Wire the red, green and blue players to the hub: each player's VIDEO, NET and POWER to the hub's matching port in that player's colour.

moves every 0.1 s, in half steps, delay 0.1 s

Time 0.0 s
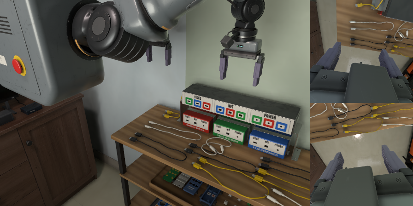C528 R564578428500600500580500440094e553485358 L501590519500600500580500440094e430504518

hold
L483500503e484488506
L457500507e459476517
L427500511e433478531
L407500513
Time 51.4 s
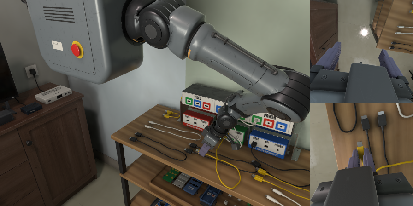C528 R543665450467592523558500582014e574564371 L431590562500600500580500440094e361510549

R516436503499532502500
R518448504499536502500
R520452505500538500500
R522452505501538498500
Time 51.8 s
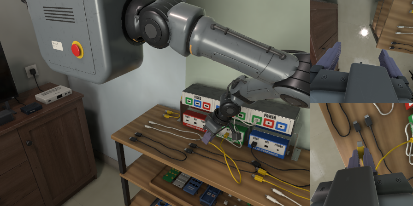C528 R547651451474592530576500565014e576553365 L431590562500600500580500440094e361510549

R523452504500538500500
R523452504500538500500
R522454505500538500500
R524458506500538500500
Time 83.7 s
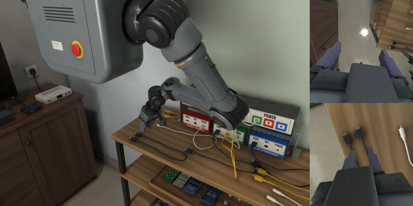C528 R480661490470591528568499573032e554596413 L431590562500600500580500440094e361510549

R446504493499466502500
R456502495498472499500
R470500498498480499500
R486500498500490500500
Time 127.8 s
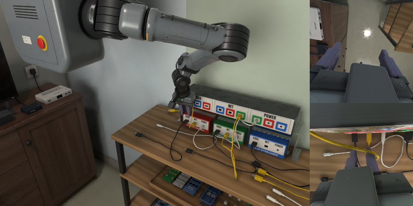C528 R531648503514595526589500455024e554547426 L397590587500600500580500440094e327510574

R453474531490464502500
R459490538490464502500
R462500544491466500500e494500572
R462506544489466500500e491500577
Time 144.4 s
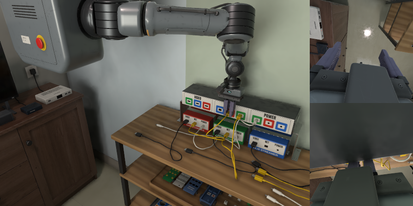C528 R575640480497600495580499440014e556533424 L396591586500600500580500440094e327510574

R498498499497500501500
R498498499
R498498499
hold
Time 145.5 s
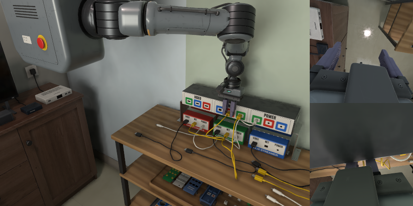C528 R575640479496600494580499440024e556533424 L397590587500600500580500440094e327510574

R499484497e502488496
R495458496500498500500e500476485
R485448489503490499508
R471462481506478496500
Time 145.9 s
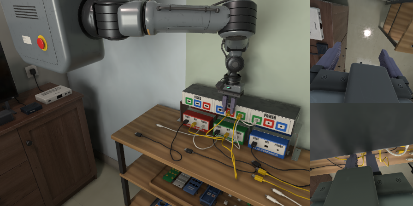C528 R574634479497600494581499441030e556531422 L397590587500600500580500440094e327510574

R461480474509468495500
R457492474511464494500
R457500474511464496500
R455504473511464496500
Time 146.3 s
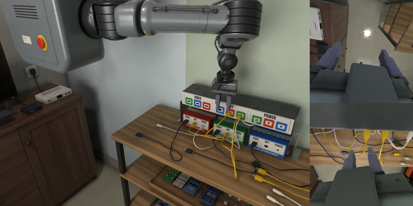C528 R566630473502600502592499462032e554529409 L397590587500600500580500440094e327510574

R456504476512464497500
R456504476512464499500
R457508478512466499500
R460514482513466499500
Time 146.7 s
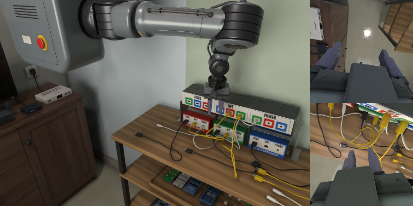C528 R556631468502599511599499489032e549530396 L397590587500600500580500440094e327510574

R462520483513464501500
R465526486513464501500
R467534491512464503500
R469540495512464503500
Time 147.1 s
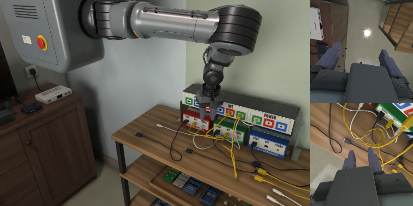C528 R548636465497598520599500515032e545531387 L397590587500600500580500440094e327510574

R472544498512464503500
R472550498512464503500
R471552500511464505500
R473552501510466507500
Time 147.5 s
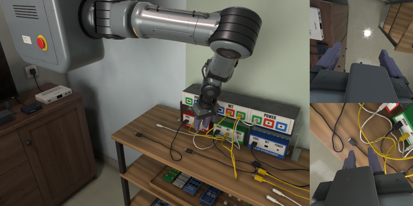C528 R541646464488596526591500542032e545532387 L397590587500600500580500440094e327510574

R474552499510466507500
R474552499510464507500
R475546497510468507500
R480534500506476505500
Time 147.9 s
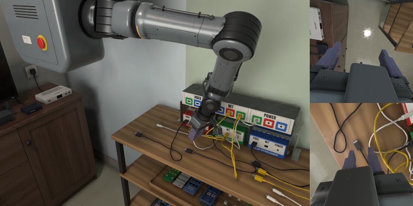C528 R535658464476593528576500565032e548536394 L397590587500600500580500440094e327510574

R489520500503486503500
R496508500
hold
R500500500500500500500
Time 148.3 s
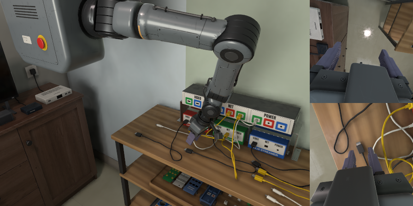C528 R533662464471592528570500571032e549538398 L397590587500600500580500440094e327510574

R500500500
R497512501500496500500
R491534500500490500500
R490548502502490501500
R493548501502492501500
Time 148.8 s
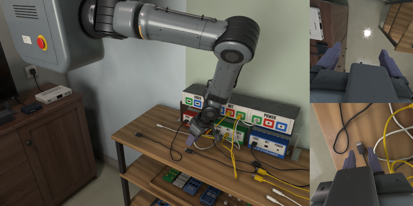C528 R532665464470591527568500574032e550540401 L397590587500600500580500440094e327510574

R496540500501496498491
R499532502
R500522500500500500500
hold
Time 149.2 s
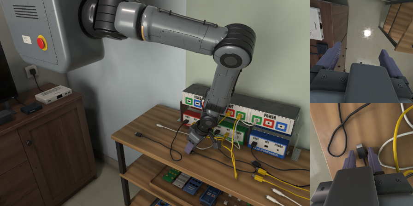C528 R531674465469591527565500576032e551545407 L397590587500600500580500440094e327510574

hold
hold
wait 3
R500500500500500500477
hold
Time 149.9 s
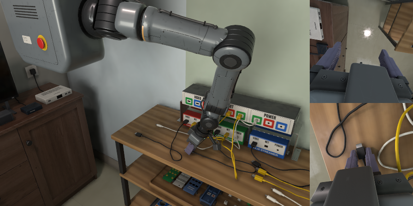C528 R531675464469591527565500576023e551546408 L397590587500600500580500440094e327510574

hold
hold
hold
hold
R500486500
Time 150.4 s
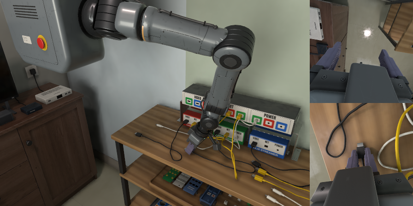C528 R531675464469591527565500576019e551546408 L397590587500600500580500440094e327510574

R500458500
R500434504500506500500
R496420509500514500500
R489422515500524500500
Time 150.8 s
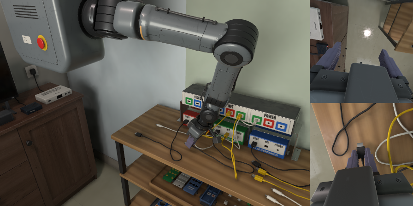C528 R531665465470591528567499574019e550541402 L397590587500600500580500440094e327510574

R487436518499532502500
R487446523499536502500
R486450522500538500500
R486450522500538500500
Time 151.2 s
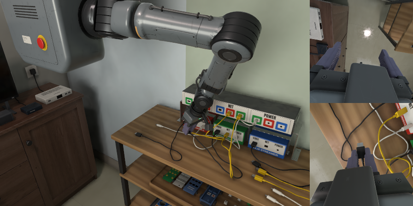C528 R529651469478591534583500555019e547536392 L397590587500600500580500440094e327510574

R487450523500538500500
R488452526500536500500
R488458526500536500500
R490464526500538500500
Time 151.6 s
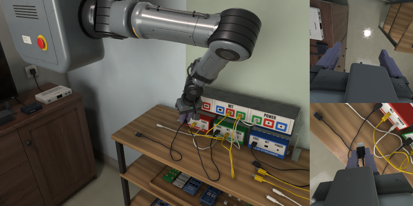C528 R526641474487591538595500533019e544533387 L397590587500600500580500440094e327510574

R494470532500538500500
R499476537502536501500
R500482539500536500500
R503490541500538500500
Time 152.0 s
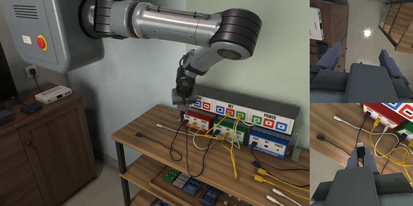C528 R525634481500591541600500501019e546533389 L397590587500600500580500440094e327510574

R506496545500538500500
R506500545500538500500e526512569
R507500547500538500500e529508577
R507502547500538500500
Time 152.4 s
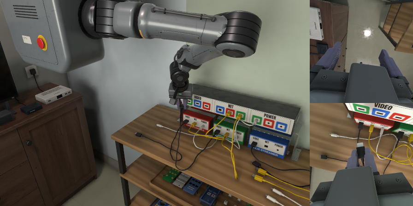C528 R526633491511591539596500473019e551536401 L397590587500600500580500440094e327510574

R508502545500538500500
R509506548500536500500
R513514550498534499500
R517520545498526499500
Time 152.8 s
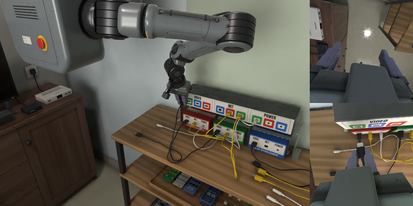C528 R528634502522591535585500448019e555538419 L397590587500600500580500440094e327510574

R519526535
R515524520500504500500
R507512510
hold
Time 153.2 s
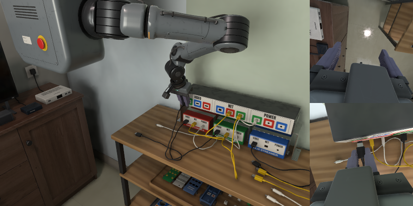C528 R531639508525591532580499440019e555542431 L397590587500600500580500440094e327510574

hold
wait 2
R505498504502500501500
R510496511
R513496515503500499500
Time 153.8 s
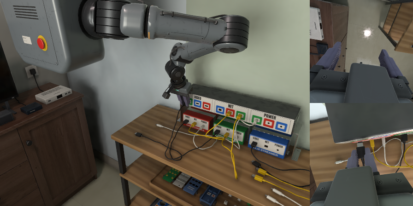C528 R532639509525591533580500440019e555542431 L397590587500600500580500440094e327510574

R512496517503500497500
R515492520
R518490523506500496500
R521490527507502494500e501494507
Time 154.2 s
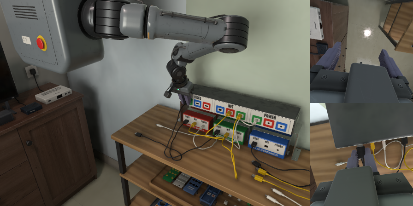C528 R533639511525591533580500440019e555542431 L396590587500600500580500440094e327510574

R523488528508502493500
R521486527
R520488524
R516490518506502496500
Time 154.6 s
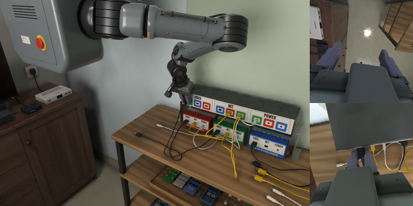C528 R534639511525591533580500440019e555541432 L396591586500600500580500440094e327510574

R508494510503502497500
R505498504503502499500
R499500497500500500500
hold
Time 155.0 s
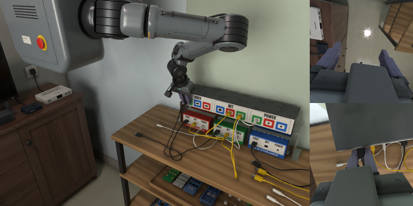C528 R534639511525591533580500440019e555542432 L397590587500600500580500440094e327510574

hold
hold
R499500497499500502510
hold
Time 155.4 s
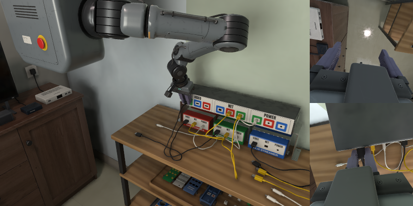C528 R534639511525591533580500440019e555542432 L397590587500600500580500440094e327510574

hold
hold
hold
hold
R494488495
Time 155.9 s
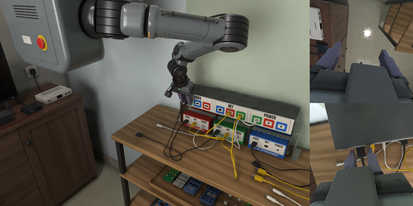C528 R534639511524591532580500440029e555542432 L397590587500600500580500440094e327510574

R485466484
R475456478501492498503
R464460477501480498500
R457474483500470500500
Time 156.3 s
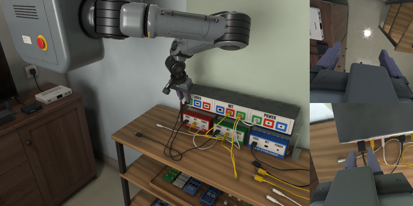C528 R530633508524591533582500442029e556539429 L397590587500600500580500440094e327510574

R458488492500466500500e502490481
R459500494500464500500
R458502496499464502500
R458502496499464502500
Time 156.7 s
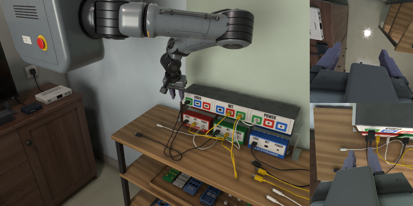C528 R521629506515591538593500464032e556538424 L397590587500600500580500440094e327510574

R459502494500462500500
R459504494500462500500
R459504494502464501500
R459506494502464501500
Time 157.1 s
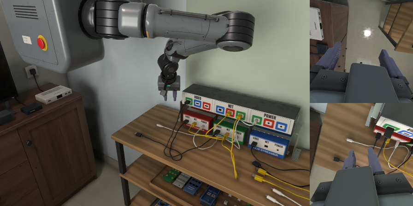C528 R512630504504591541600500492032e555539422 L397590587500600500580500440094e327510574

R459510494500464500500e499504506
R459516494500464500500e501502513
R459522494500464500500e501508513
R459528493500464500500
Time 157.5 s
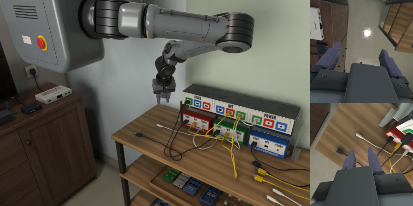C528 R503632503492591541598500519032e555540423 L397590587500600500580500440094e327510574

R459534494500464500500
R459538494499464502500
R459542493499464502500
R460544491500464500500
